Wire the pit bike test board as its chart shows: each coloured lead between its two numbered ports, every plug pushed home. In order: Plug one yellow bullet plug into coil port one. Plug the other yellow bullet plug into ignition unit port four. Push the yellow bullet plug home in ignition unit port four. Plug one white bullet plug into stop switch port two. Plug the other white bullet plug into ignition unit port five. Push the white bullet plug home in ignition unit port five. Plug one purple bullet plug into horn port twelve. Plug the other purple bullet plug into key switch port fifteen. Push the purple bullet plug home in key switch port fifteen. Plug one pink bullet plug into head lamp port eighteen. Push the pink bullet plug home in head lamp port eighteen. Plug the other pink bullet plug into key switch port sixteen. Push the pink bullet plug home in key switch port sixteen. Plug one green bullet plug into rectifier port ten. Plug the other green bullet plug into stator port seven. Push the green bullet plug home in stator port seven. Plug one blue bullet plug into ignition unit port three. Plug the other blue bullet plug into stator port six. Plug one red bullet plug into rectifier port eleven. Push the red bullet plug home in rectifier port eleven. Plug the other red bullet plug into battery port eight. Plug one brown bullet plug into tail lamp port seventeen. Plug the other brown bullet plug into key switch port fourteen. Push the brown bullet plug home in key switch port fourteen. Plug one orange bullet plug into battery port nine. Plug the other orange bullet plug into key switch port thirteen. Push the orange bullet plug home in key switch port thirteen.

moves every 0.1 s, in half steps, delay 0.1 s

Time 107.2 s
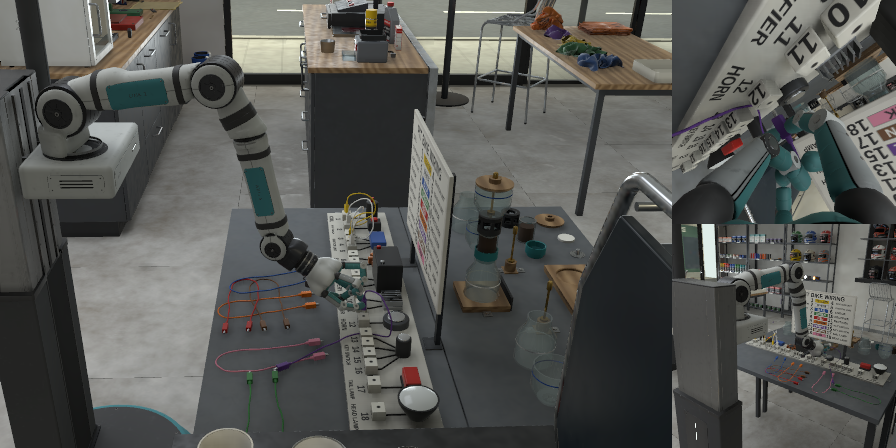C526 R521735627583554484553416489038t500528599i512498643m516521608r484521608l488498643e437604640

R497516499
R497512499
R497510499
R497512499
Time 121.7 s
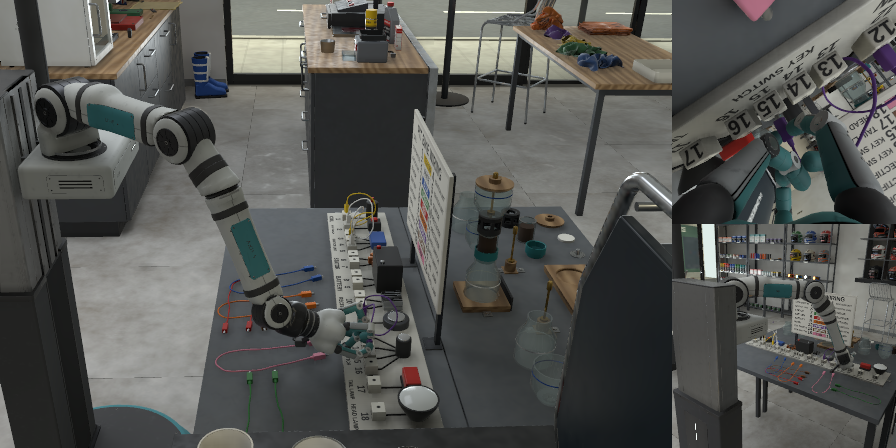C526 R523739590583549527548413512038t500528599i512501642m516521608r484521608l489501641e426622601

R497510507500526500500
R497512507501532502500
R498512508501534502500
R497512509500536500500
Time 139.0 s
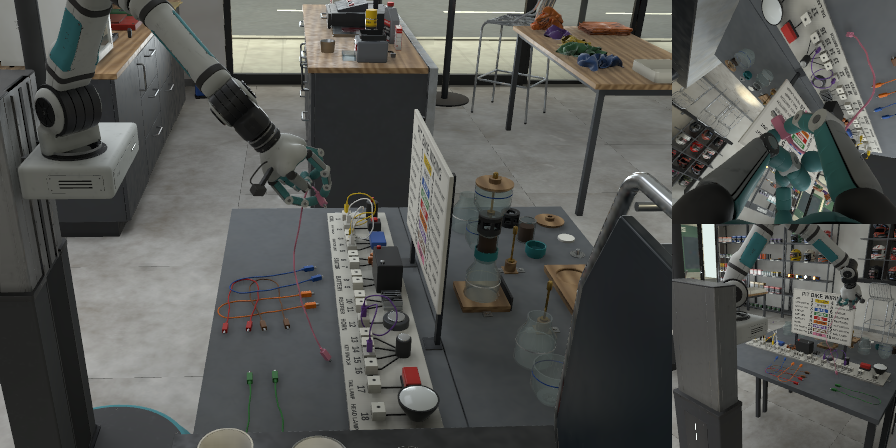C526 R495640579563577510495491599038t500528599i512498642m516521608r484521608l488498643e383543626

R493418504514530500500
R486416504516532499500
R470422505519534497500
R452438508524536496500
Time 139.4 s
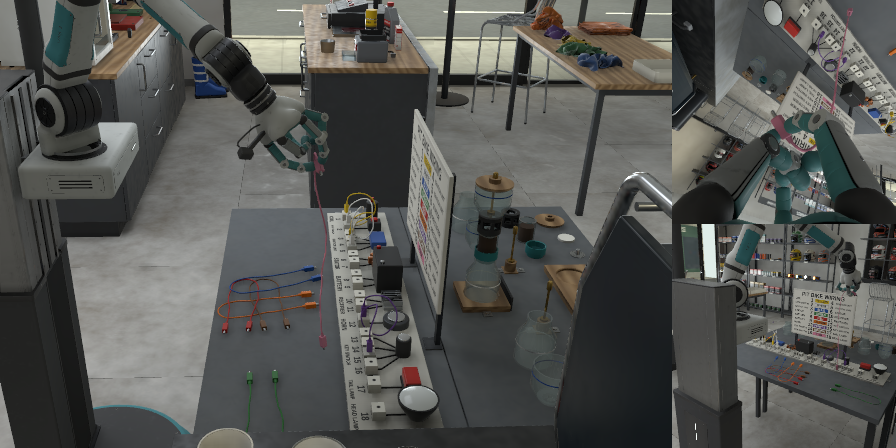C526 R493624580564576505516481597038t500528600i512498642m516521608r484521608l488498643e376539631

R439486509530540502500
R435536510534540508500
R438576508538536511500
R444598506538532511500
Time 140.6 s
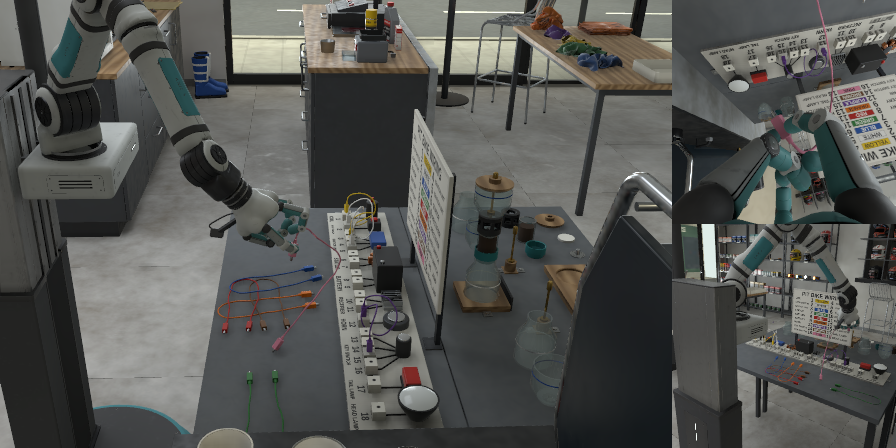C526 R483673573564575517563437545038t500528599i512498642m516521608r484521608l488498643e389551613

R569592445507514488500
R569592445507514488500
R569592445506512487500
R568590448504514485500
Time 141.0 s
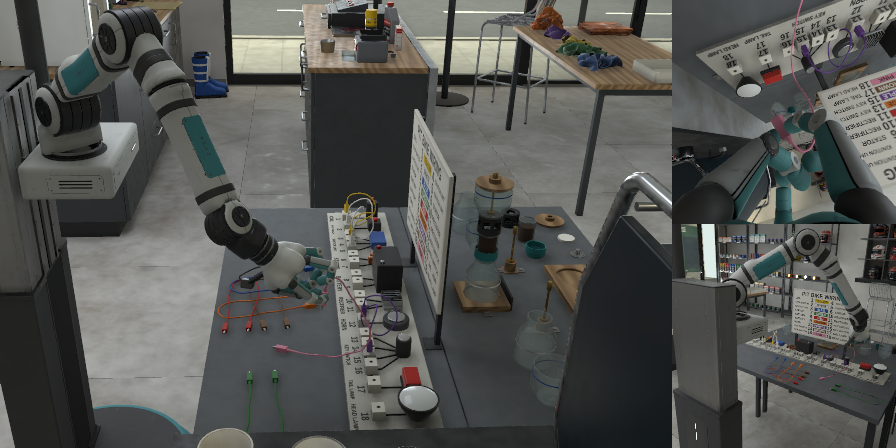C526 R499694561570569516562429534038t500528600i512498642m516521608r484521608l488498643e404571599

R567588449508518487500
R565584450513522487500
R562578452514522486500
R556570458516520487500
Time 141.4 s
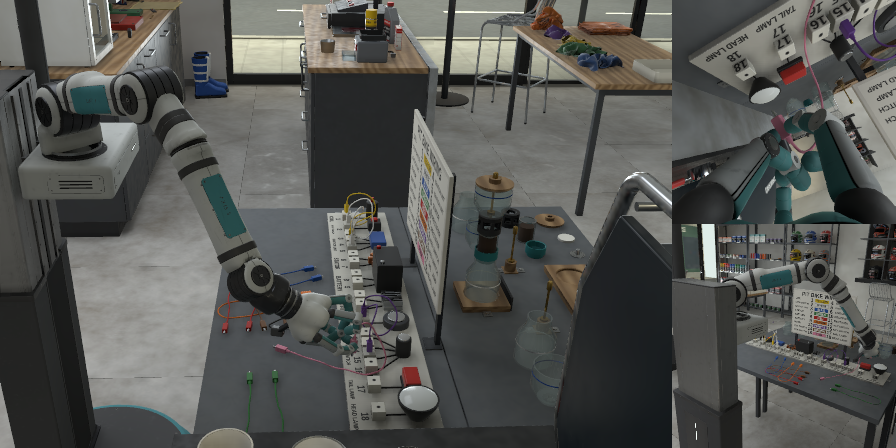C526 R514714550578561512559421519038t500528599i512498642m516521608r484521608l488498643e413598591

R543554467512516490500
R532538476506512491500
R522520486503508493500
R512508492502504496500
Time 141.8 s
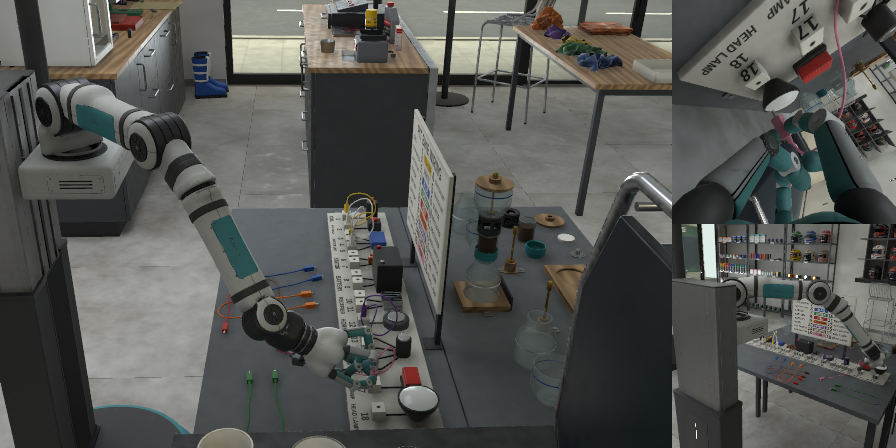C526 R523726543583556508555417506038t500528599i512498642m516521608r484521608l488498643e416620589

hold
R500496500
hold
hold
hold
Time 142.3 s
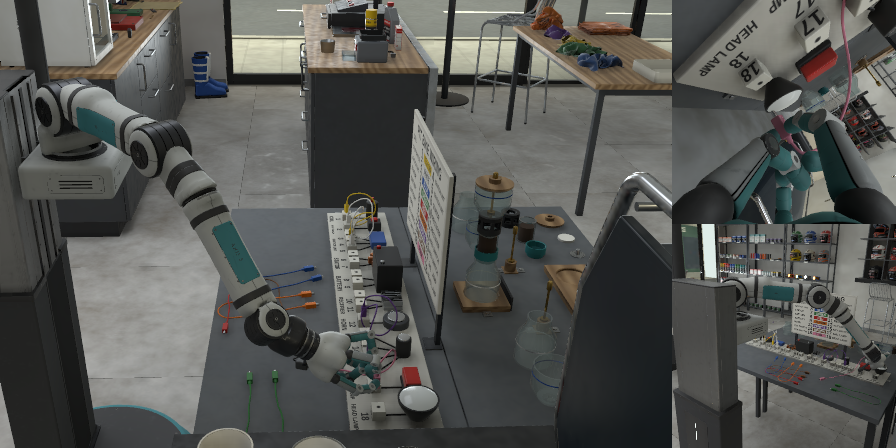C526 R524727542583555508554416505038t500528599i512498642m516521608r484521608l488498643e416624589

hold
R499494503
hold
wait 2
R501518502503500498500
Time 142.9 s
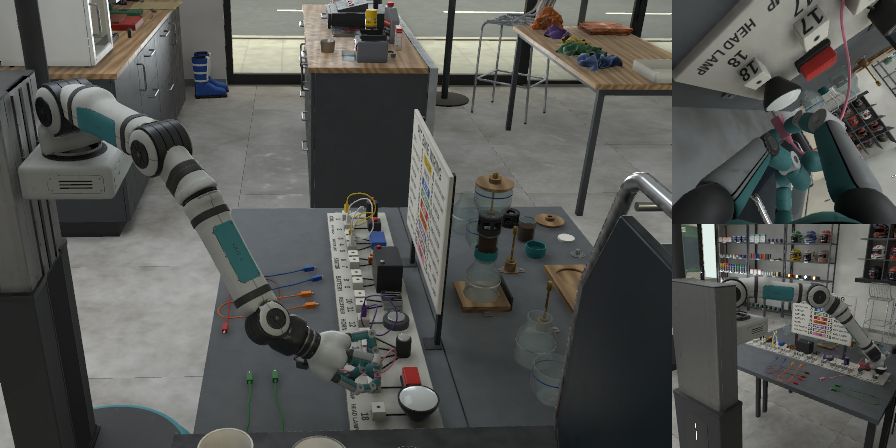C526 R524726542583555508554416505038t500528600i512498642m516521608r484521608l488498643e416624589

R504540502506500498500
R502544503504500499500
R501530502
R498524501
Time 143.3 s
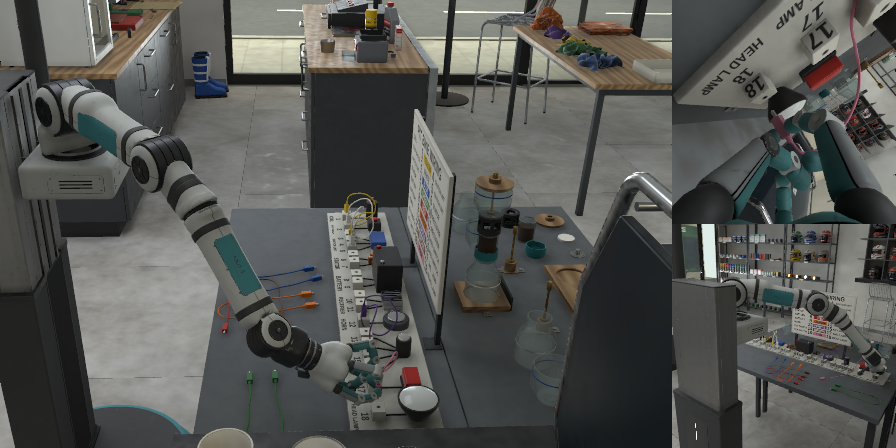C526 R525733542584554510554416502038t500528599i512498642m516521608r484521608l488498643e415633589

R497518502
R497514502
R498512501
R497512502
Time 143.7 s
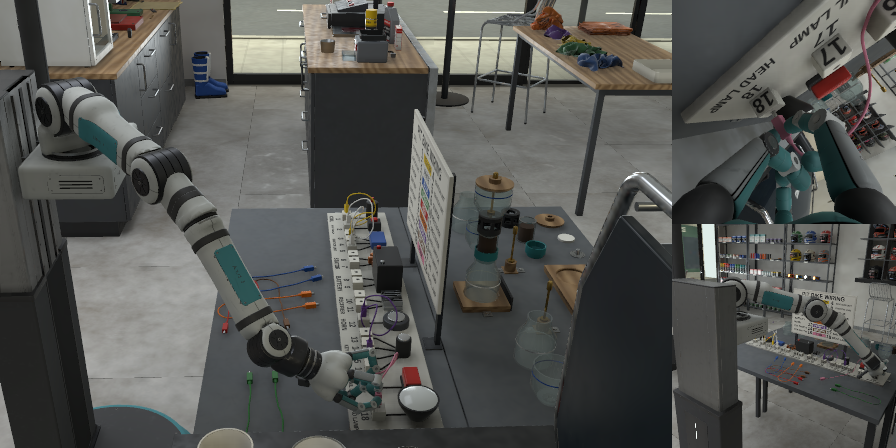C526 R525738542584554510554416503038t500528600i512498642m516521608r484521608l488499642e415641590

R498510501
R499510503
hold
hold
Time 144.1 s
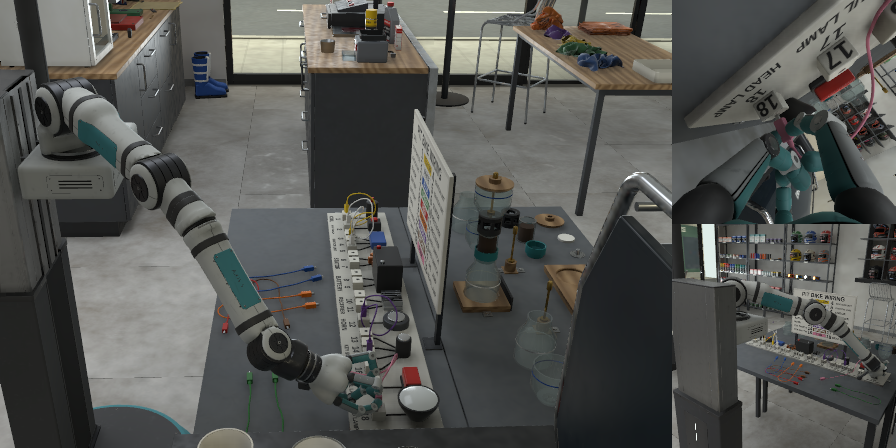C526 R525739542584554510554416503038t500528599i512501641m516521608r484521608l488501642e414643590

hold
R499504506
R500504507500502500500
R501506509500514500500
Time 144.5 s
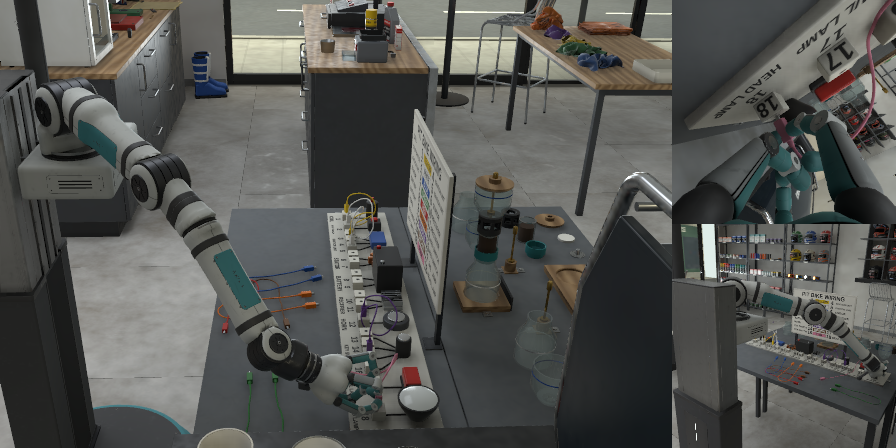C526 R525739542584553509553416502038t500528599i512501641m516521608r484521608l488501642e414643590

R499510510500526500500
R498512511500532500500
R498512511501534502500
R499512510501536502500
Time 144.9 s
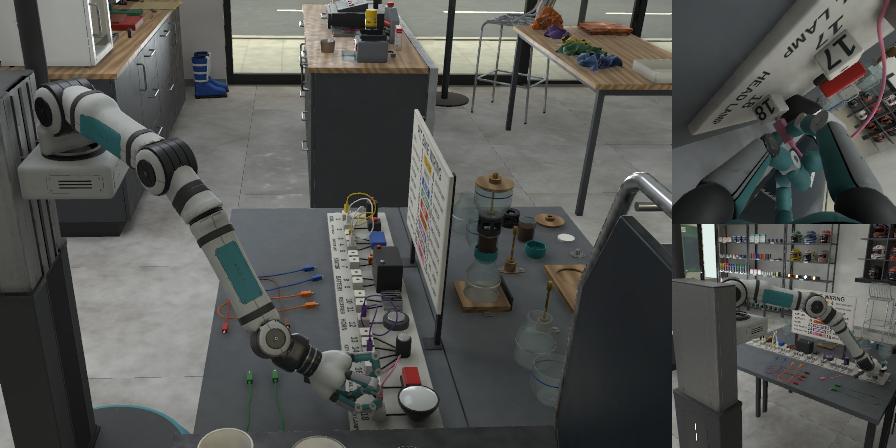C526 R526740542585553493552415492038t500528600i511502640m516521608r484521608l488503641e418635592

R499512510501538502500
R498512508501536502500
R497506507500530500500
R494506506499512503500
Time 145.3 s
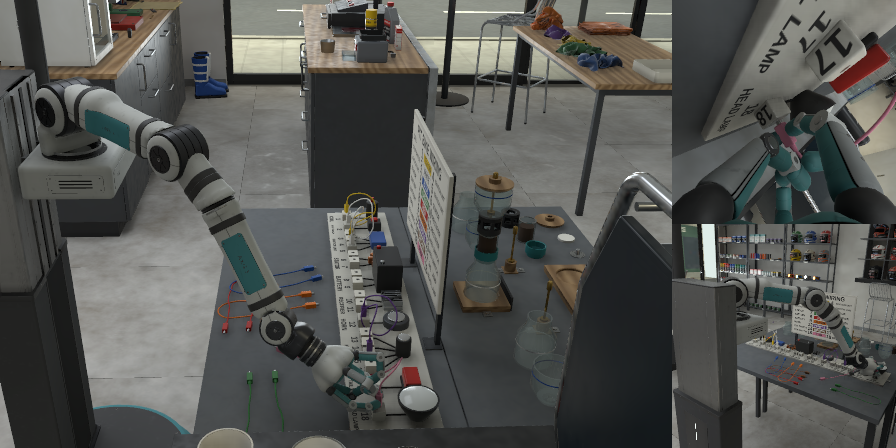C526 R526741543580553470548415477038t500528599i511501641m516521608r484521608l488502642e423629598

R495506503499492503500
R496506498500476500500
R496506498500468500500
R496506498501464502500
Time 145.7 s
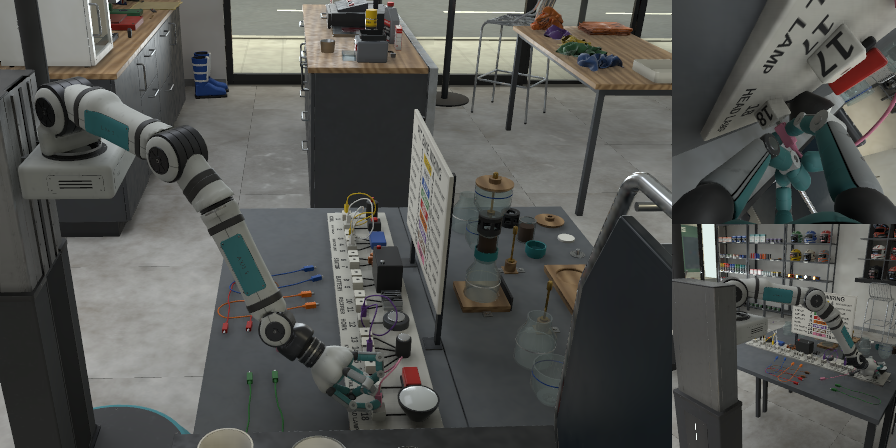C526 R526741543582553478550415483038t500528600i512501641m516521608r484521608l488502641e422630597

R496508498501460502500
R496508498500460500500
R496510498500462500500
R496512501501478502500
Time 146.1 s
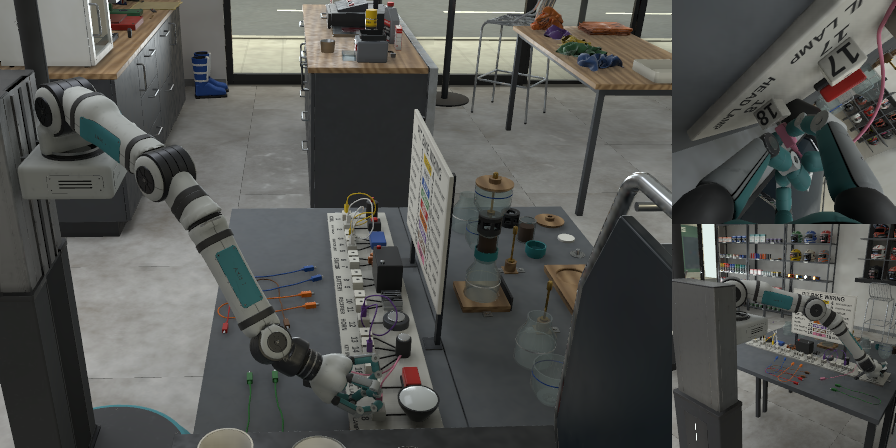C526 R526741542585553502553415498038t500528599i512502641m516521608r484521608l488502641e417639592

R495512503501498502500
R497508507501514502500
R497502509501522502500
R498498511500526500500
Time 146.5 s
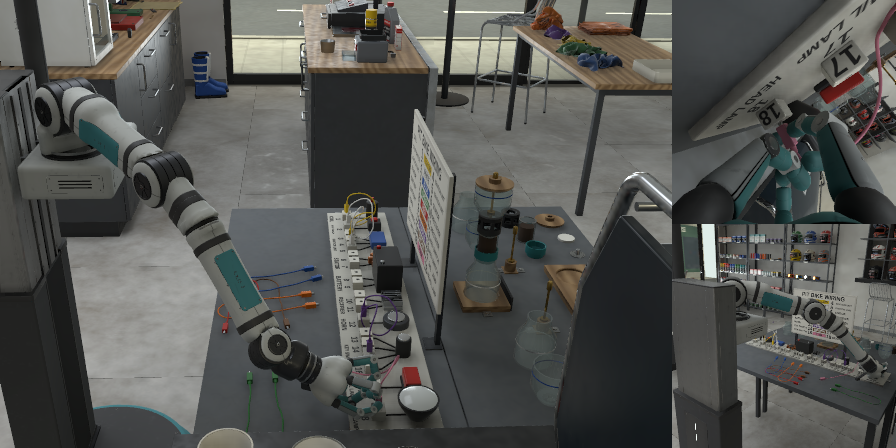C526 R526742542585553501553415497038t500528600i512502640m516521608r484521608l488503641e415642591

R498496508500526500500
R497496507499516503500
R498498504499506503500
R497500502500502500500
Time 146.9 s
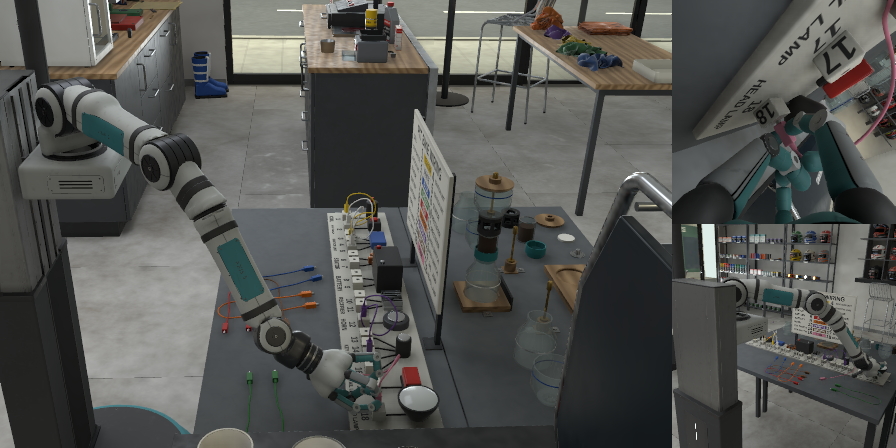C526 R526741543584553489553416490038t500528599i511499641m516521608r484521608l488501642e419633593

hold
hold
Ri500499498l501498498
Ri505497500l495496500
Ri505497500
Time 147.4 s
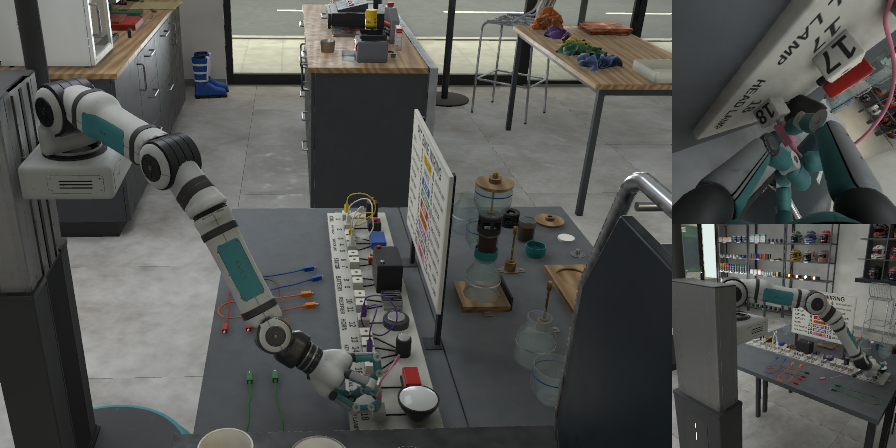C526 R526741543584553489552415489038t500528600i512499641m516521608r484521608l487501642e419633593

Ri505496500l495495500
Ri507497501l494497500
Ri503498503l497498503
Ri497500501l502500502
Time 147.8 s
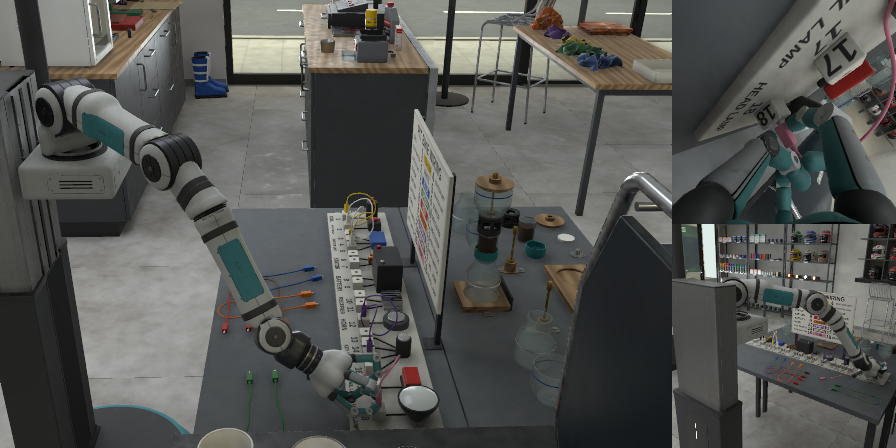C526 R526741543584553489552416489038t500528599i518495641m516521608r484521608l482496642e419633593

Ri494501500l505500501
Ri496501501l504500501
Rl501499502
Ri500500502l499499502
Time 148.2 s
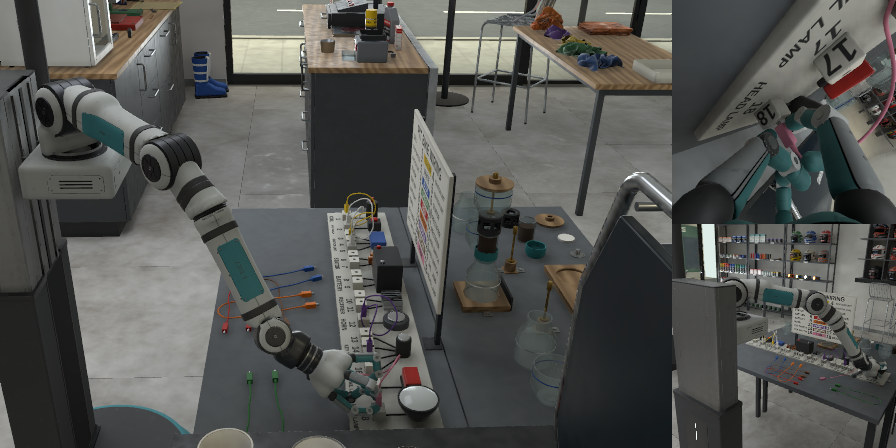C526 R526741543584553489552416489038t500528600i515495643m516521608r484521608l484495644e419633593

Ri502499503
R498494501
R500474500l500500501
R503454501501500502500
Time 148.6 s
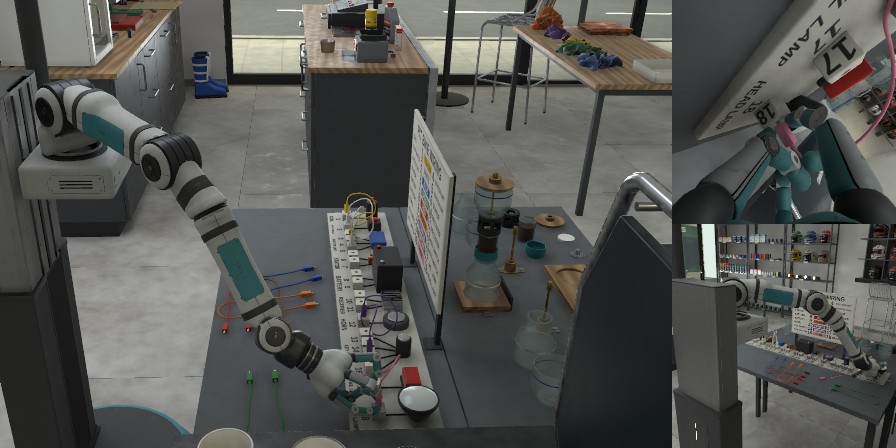C526 R526741543584553489552416489038t500528599i517494646m516521608r484521608l483495646e419632593

R503462501
hold
Rt500500501
hold
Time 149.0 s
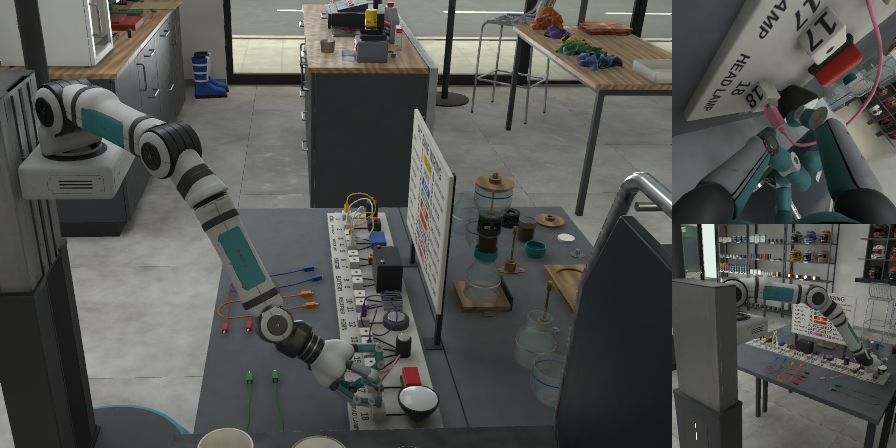C526 R526735543583554489553416489038t500528600i517494647m516521608r484521608l483495647e420626593

Ri494502500l506502500
Rt500500499i488504493l512504493
Ri488504493l512504493
Ri488504493l512504493
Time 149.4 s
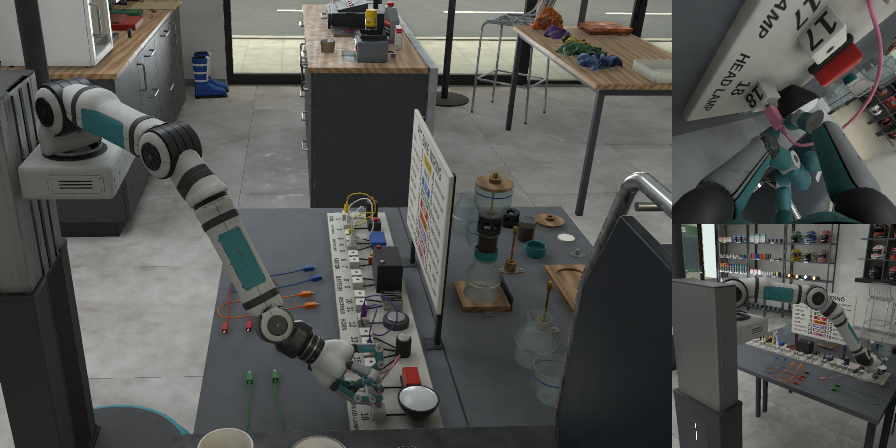C526 R526735543583554489553416489038t500528600i512497644m516521608r484521608l488497645e420626593

Ri488502492l512501492
Rt500500501i488501492l513500492
Rl513499492
hold
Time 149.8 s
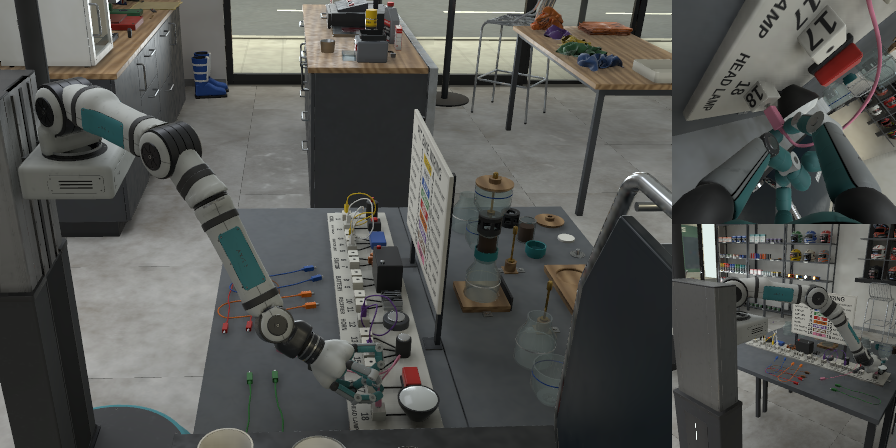C526 R526735543583554489553416489038t500528600i511498643m516521608r484521608l490499643e420626593

hold
hold
R496504501
R496510501500502500500
R495516503500512500500
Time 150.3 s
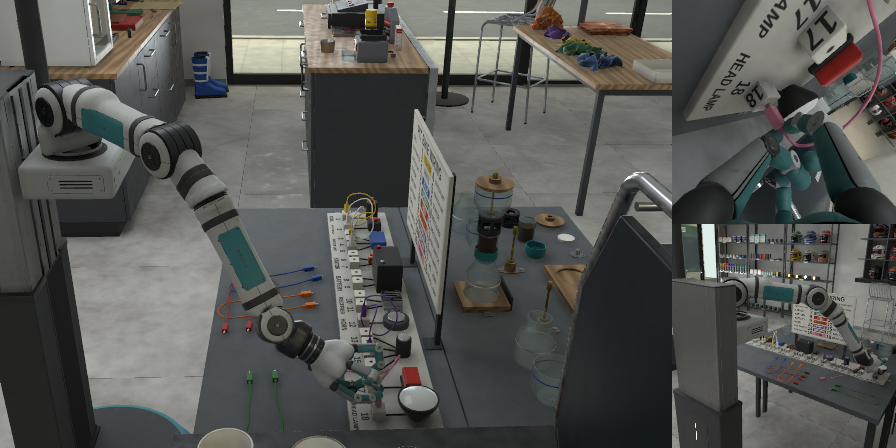C526 R526735542584554489553416489038t500528600i511500643m516521608r484521608l490500643e420627593

R496520505500522500500
R494520506498520501500
R494520506499510503500
R494520502501490502500i488495494l512494494
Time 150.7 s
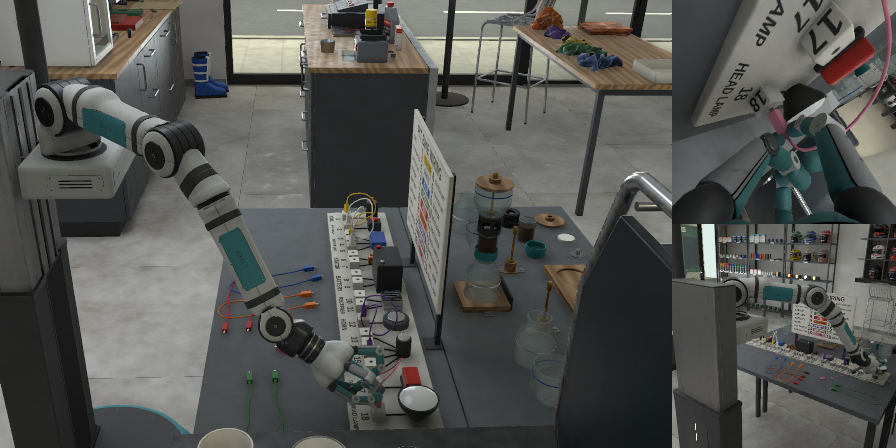C526 R526737542582553479550415483038t500528600i511504642m516521608r484521608l490504642e421627595

R494518499501474502500l512492495
R492520498501468502500
R494514499501470502500
R493516500501480502500t500500499l511493495
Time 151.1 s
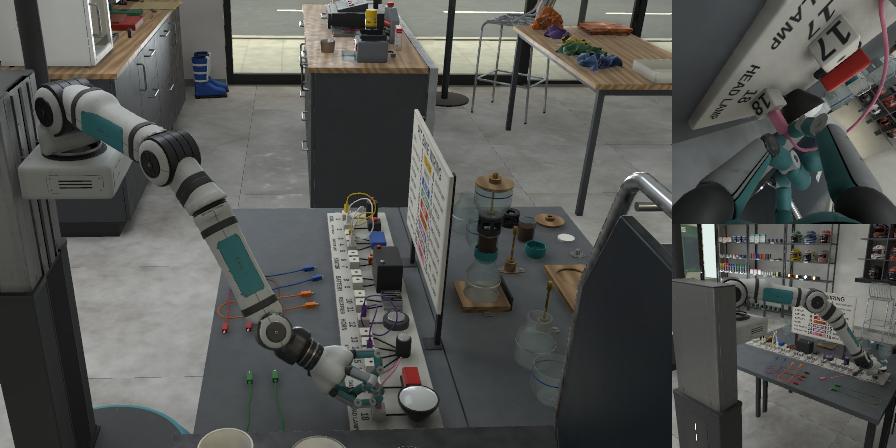C526 R526738542585553494552415492038t500528600i512505642m516521608r484521608l491505641e418634592

R494516506501504502500
R494516509499522503500
R494516509501518504500
hold
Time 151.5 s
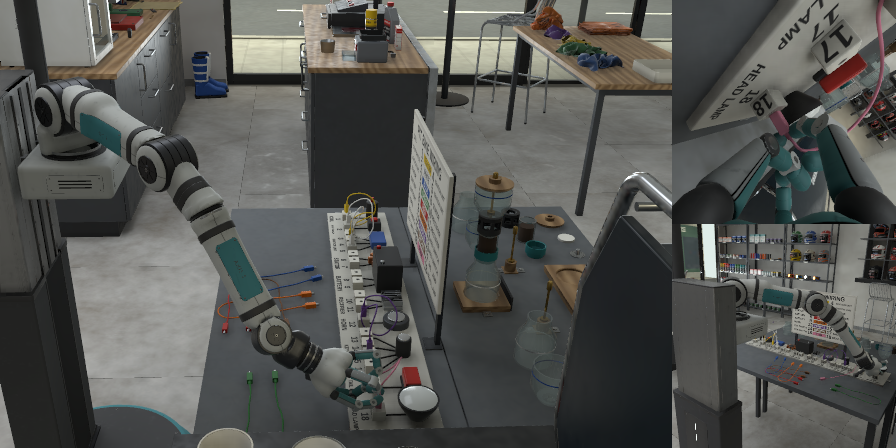C526 R526739542585553492552415491038t500528599i512506642m516521608r484521608l491505641e419632593

hold
Rt500500501i506498500l494498500
hold
hold
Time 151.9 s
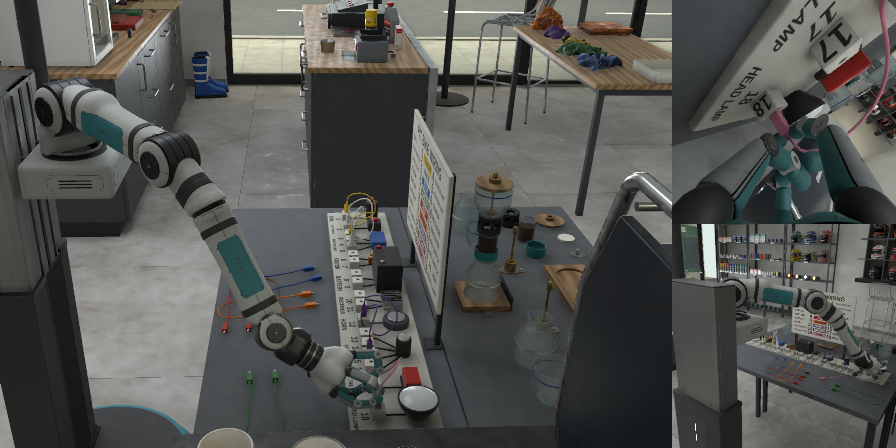C526 R526739542584553489552416489038t500528600i512507641m516521608r484521608l491506640e419632593

Rt500500499i505495500l495496500
Ri506495501l494495501
Rt500499500i505493504l493493504
Rt500500501i500494503l498494504
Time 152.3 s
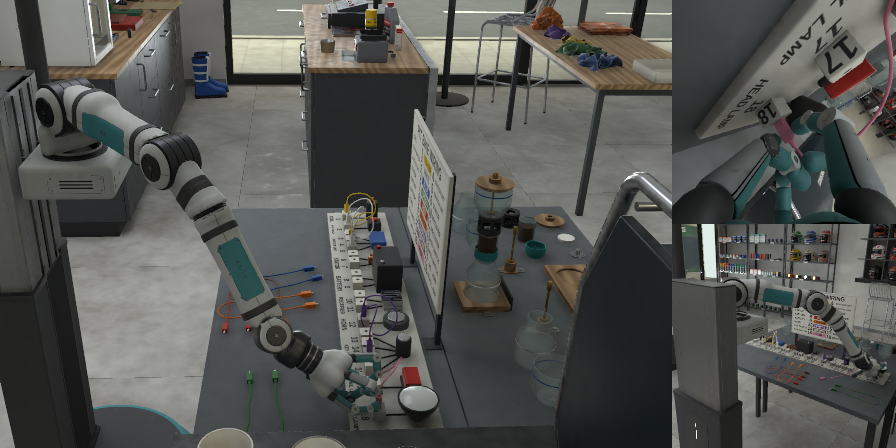C526 R525741542583554489553416489038t500528599i520501641m516521608r484521608l482501641e419632593

R498496501i497495502l501496502
Ri497497502l501497502
Ri499498502l500498502
Ri500499502
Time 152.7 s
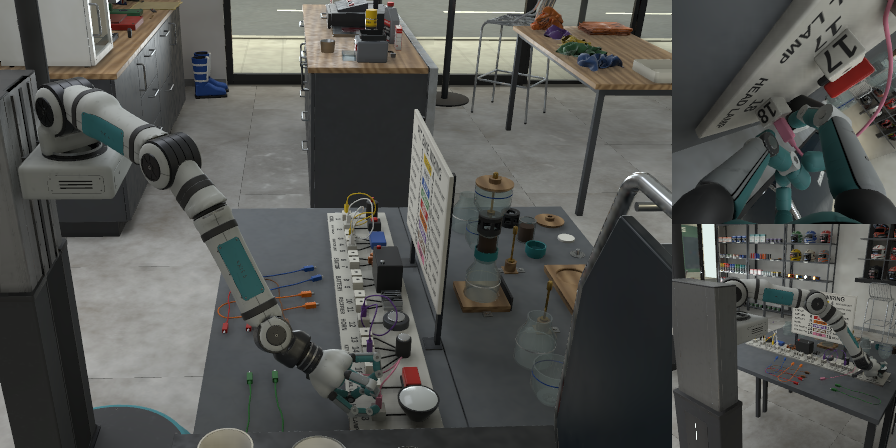C526 R526741542583554489553416489038t500528600i519495645m516521608r484521608l481495645e419632593

hold
R497496502t500500499
R489490502
R481482503502502503500
R465470509506506508500
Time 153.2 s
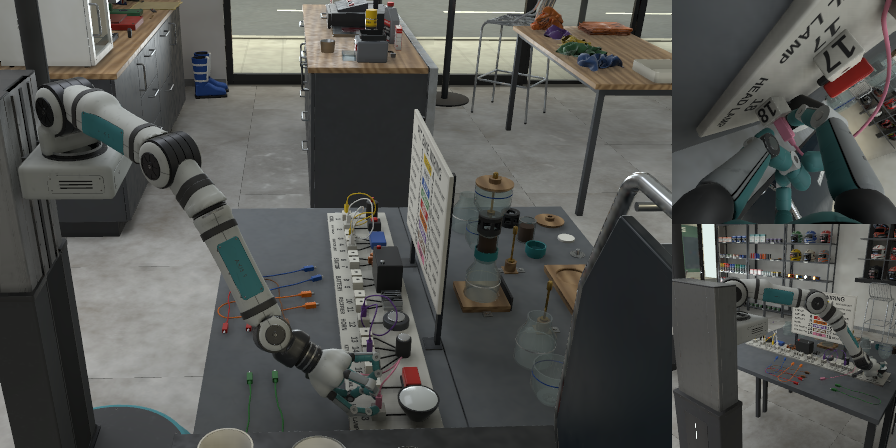C526 R525740542583554489553416489038t500528600i519494647m516521608r484521608l480494646e419631593

R453460516505508516500t500500501
R448458534503514527500
R450464552499520539500
R459476561497520543500
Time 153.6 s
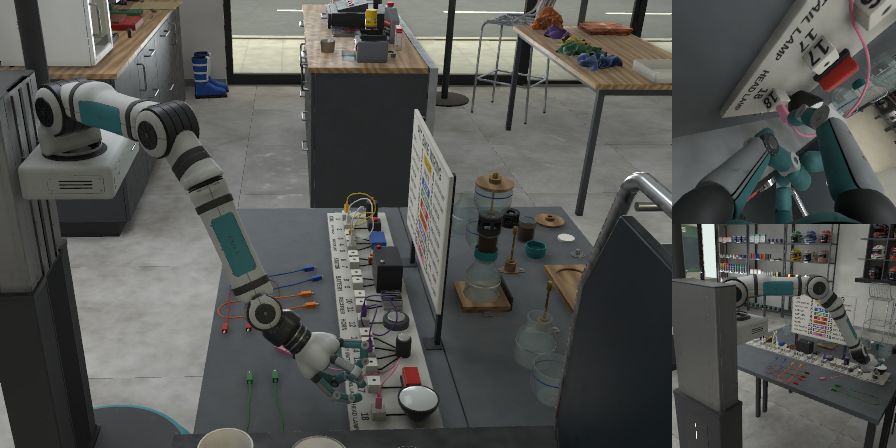C526 R516733546575564486562423482038t500528600i519494647m516521608r484521608l480494646e420612594

R466484561496518541500t500500499
R466490561496516541500
R465492566499516546500
R463494570503520548500
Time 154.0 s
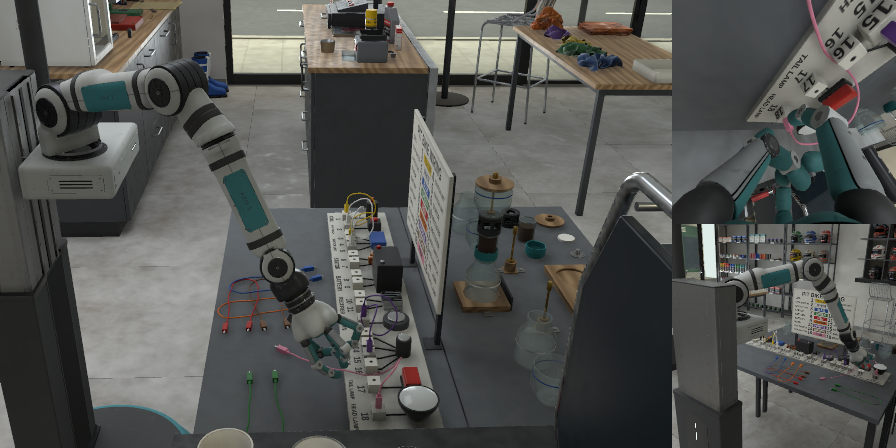C526 R507730558550583475579444474038t500528600i519494647m516521608r484521608l480494646e423596605

R461496571509520549500t500500501
R463498570515520548500
R463502568522520548500
R462506566531520547500
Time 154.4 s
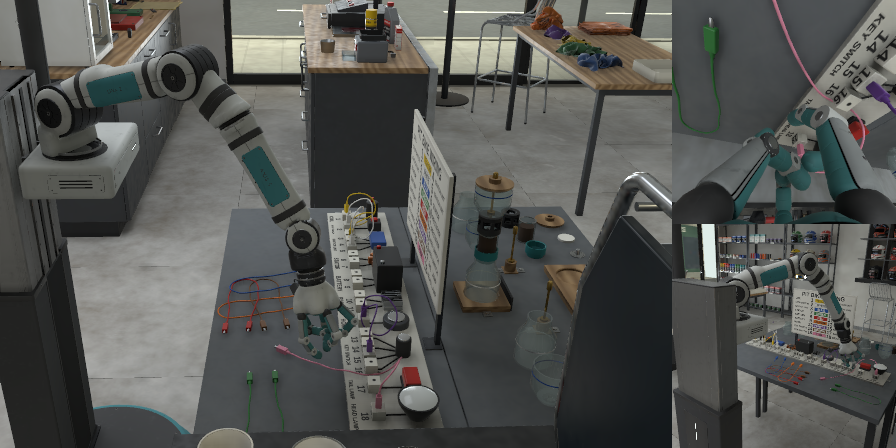C526 R498730572515596475588476460039t500528600i519494647m516521608r484521608l480494646e427593615

R460514567538518542500
R461524564541516537500t500500499
R468532553539514530500
R475534538533510521500
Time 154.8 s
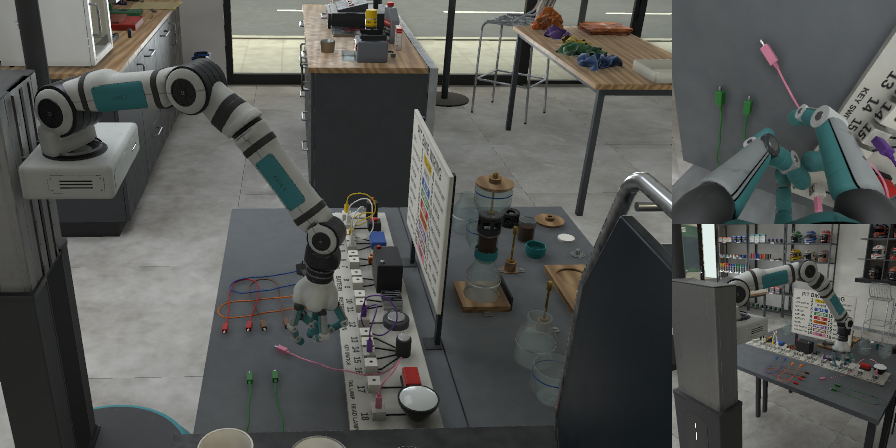C526 R489733587482598500584516447038t500528600i519494647m516521608r484521608l480494646e431602616

R482528524523506513500
R490516514514504507500
R494506509t500500501
hold
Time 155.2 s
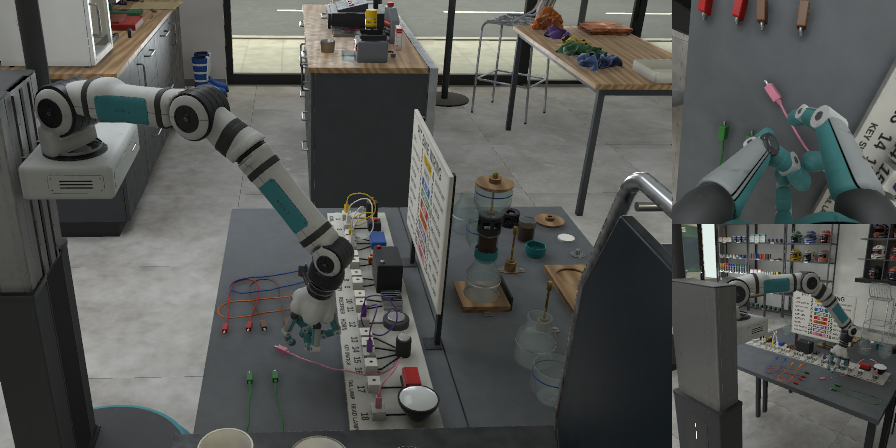C526 R485739593471594519578535447038t500528599i519494647m516521608r484521608l480494646e432614613

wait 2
Rt500500499
hold
R497500499
hold
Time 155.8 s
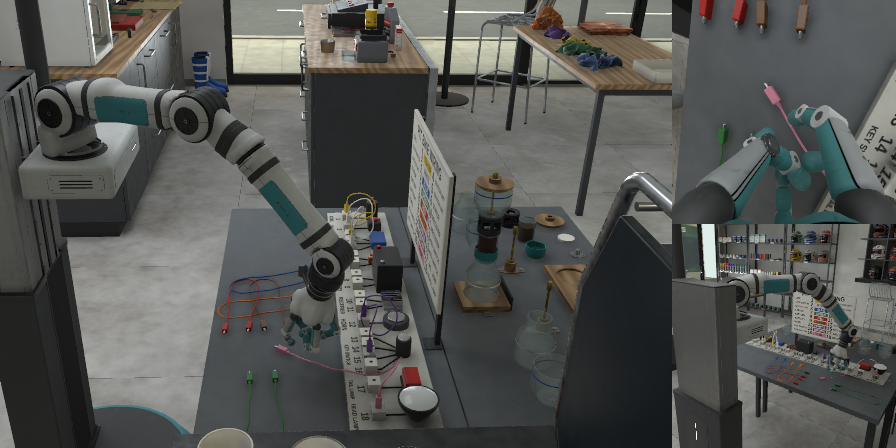C526 R484739594471594520577535447038t500528600i519494647m516521608r484521608l480494646e432614613

R497500499
Rt500500501
hold
hold
R493502504502500503500
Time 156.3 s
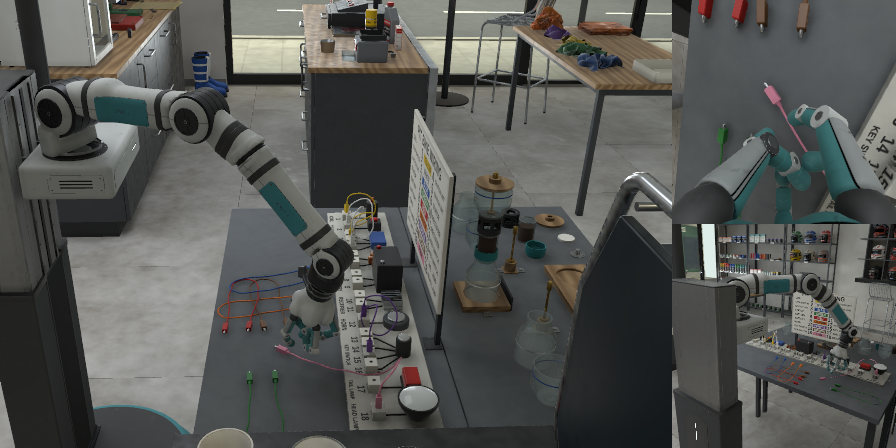C526 R484740594471594520577535447038t500528600i519494647m516521608r484521608l480494646e432614613

R483510511506500508500t500500499
R473522518509500513500
R467532522511498517500
R471536517510498515500
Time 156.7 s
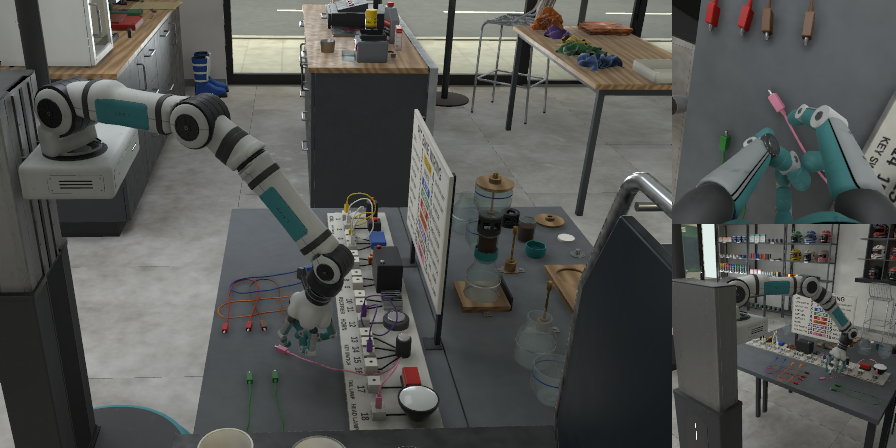C526 R481742596465591523575542449038t500528600i519494647m516521608r484521608l480494646e432619613

R479534512507500510500t500500501
R488526508
R493516504
R497506502
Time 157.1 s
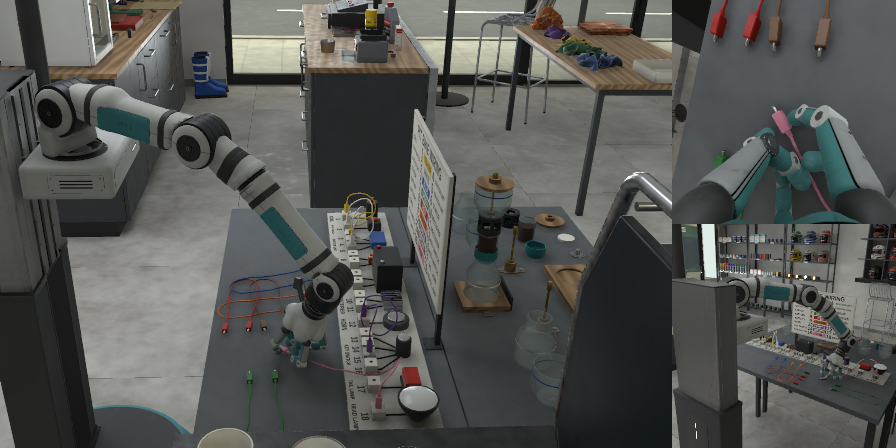C526 R476750599458586528572550452039t500528600i519494647m516521608r484521608l480494646e432629613

hold
Rt500500499
hold
Ri496501500l504501500
Ri490503496l510503497
Ri488504493l512504493
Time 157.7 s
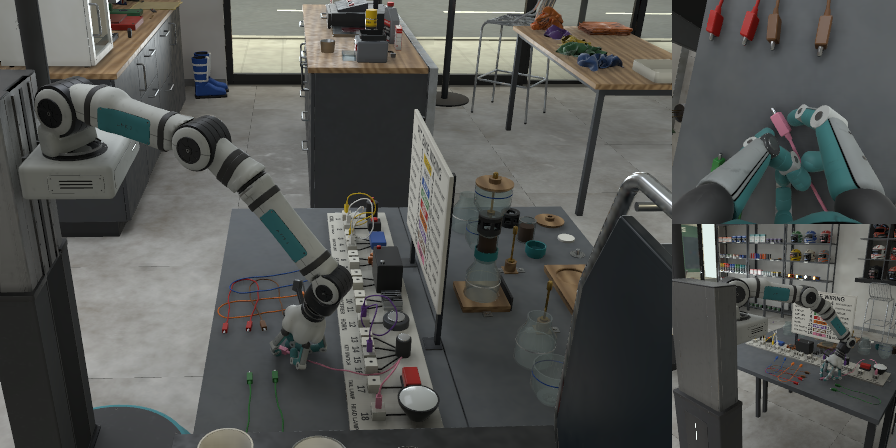C526 R476751599458587528572550452039t500528599i518495647m516521608r484521608l482494646e432630613

Ri488504493l512504493
Ri488503492l512503492
Ri488501492l512502492
Rl512501492
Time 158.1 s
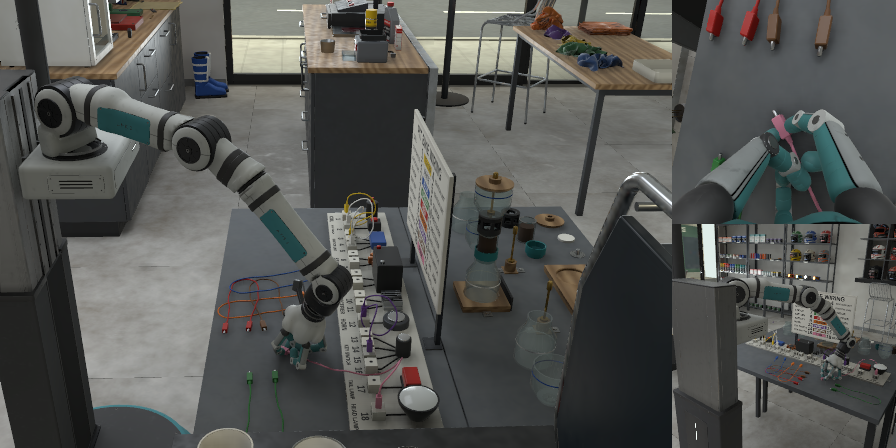C526 R476751599458587528572550452038t500528600i512498643m516521608r484521608l488498643e432630613

Ri488500493
Rl512500493
hold
hold
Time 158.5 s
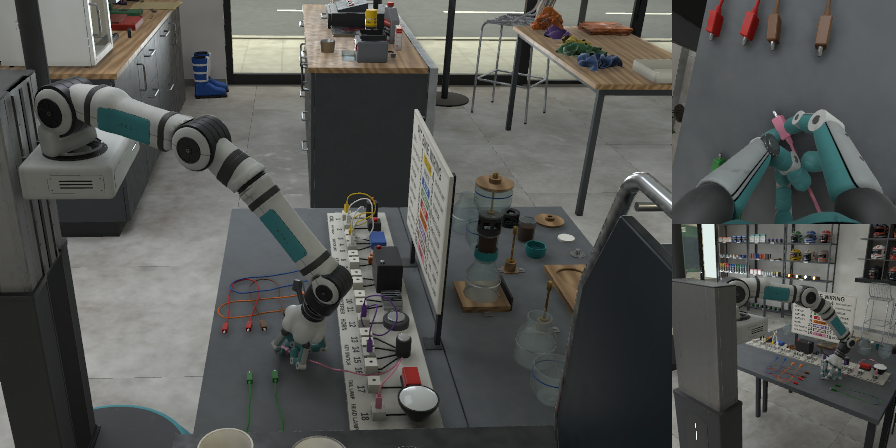C526 R476751599458587528572550452038t500528600i512498643m516521608r484521608l488498643e432630613

R497482499503500498500
R499462498508500494500
R499444496522502483500
R499436491535502470500
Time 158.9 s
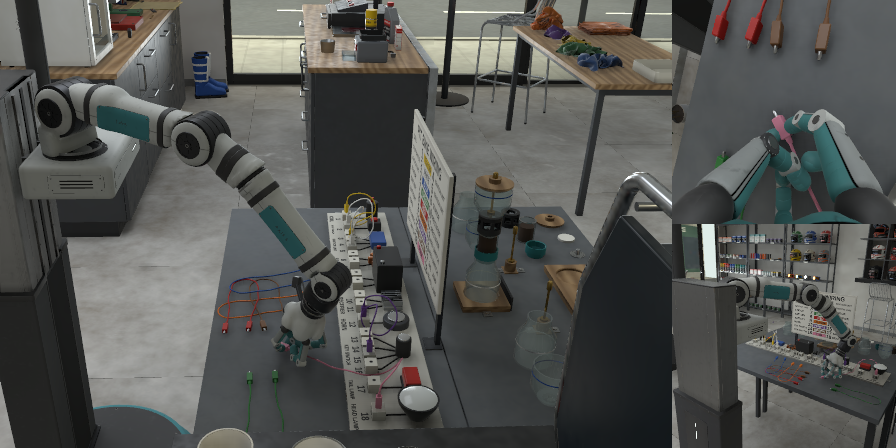C526 R476747599460587530573550453039t500528599i512498643m516521608r484521608l488498643e431625612

R502432484539504457500
R507436481538506449500
R511440481532508443500
R513444480524510441500
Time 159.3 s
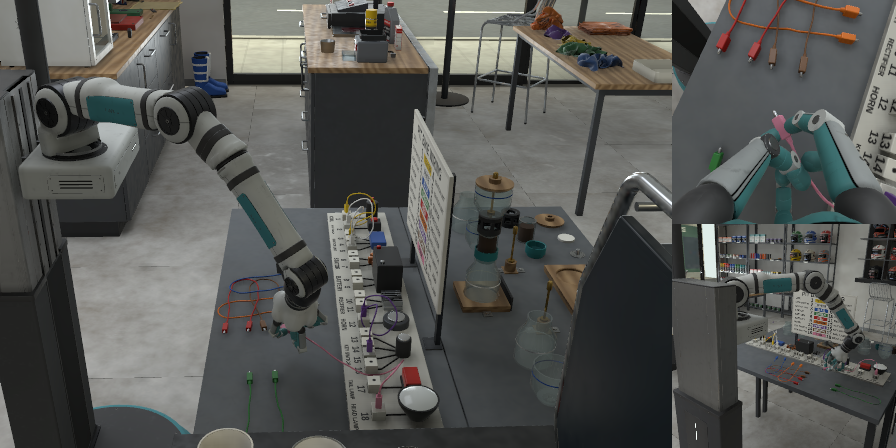C526 R479732596491582557587534464038t500528600i512498643m516521608r484521608l488498643e423606599

R514446478515510440500
R516446477507512438500
R521450477497512437500
R527456475488512438500
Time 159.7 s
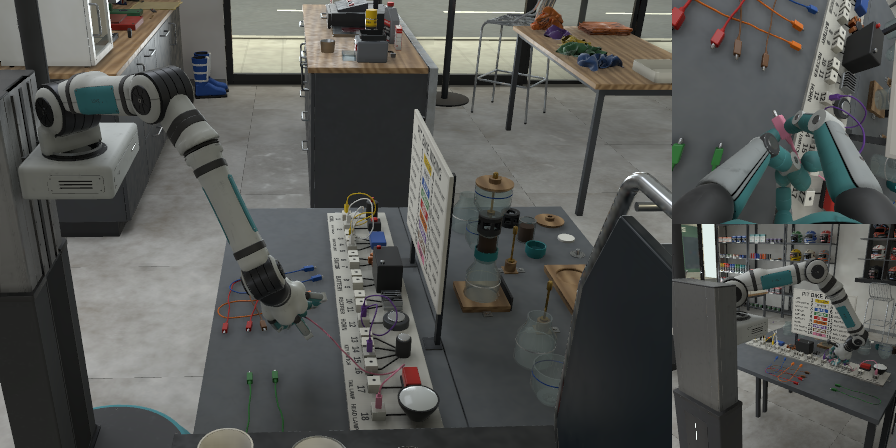C526 R484720591532571563591496458039t500528599i512498643m516521608r484521608l488497643e414595593

R532468472479512442500
R538480467470514448500
R542502470463512455500
R544518473457510464500
